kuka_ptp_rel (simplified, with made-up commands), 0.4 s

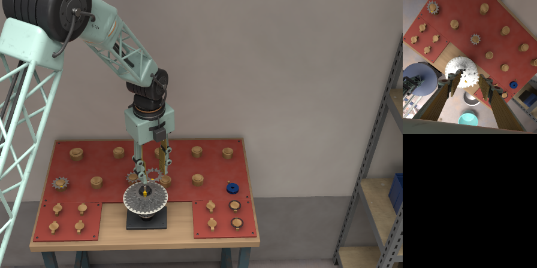R joints 30 34 110 0 34 -62, 650 -363 191, 2 -1 -100, 53 -85 2, 59. Torso joints 156. Base. Camera -513 -428 1343, 76 -5 -65, -4 -100 3

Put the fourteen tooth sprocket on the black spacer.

PTP_REL {A1 -0.80, A2 0.14, A3 4.32, A4 -0.11, A5 -4.33, A6 -3.81}
GRIP(49.0)
